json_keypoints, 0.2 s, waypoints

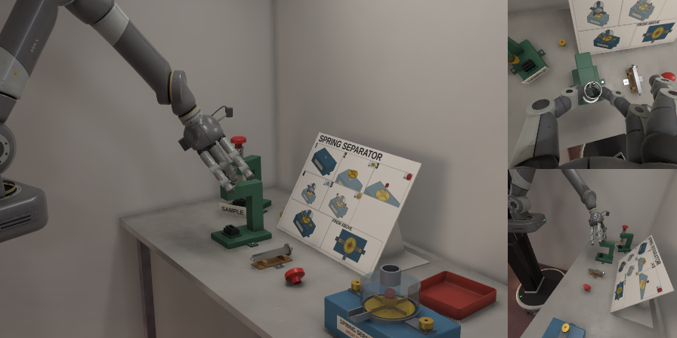R 673 -139 1017, 41 -30 -86, -54 -84 3, 24, tips 0 -25 176, 30 104 172, 0 22 178, -30 105 171. Base. Camera -627 -1369 1528, 72 64 -27, 65 -76 -3
{"arm": {"points": [623.9, -103.7, 1120.4, 684.8, -120.9, 1016.2, 661.0, -157.7, 1017.6], "thumb": [0.0, -25.2, 175.7], "index": [30.3, 104.1, 171.6], "middle": [0.0, 22.0, 177.8], "ring": [-30.3, 104.7, 171.2]}, "base": [0.0, 0.0, 0.000]}

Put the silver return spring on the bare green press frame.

{"arm": {"points": [623.5, -103.6, 1120.7, 680.4, -127.1, 1016.7, 664.9, -151.3, 1017.6], "thumb": [0.0, -21.2, 174.6], "index": [30.3, 106.1, 170.3], "middle": [0.0, 16.6, 176.0], "ring": [-30.3, 105.5, 170.7]}}
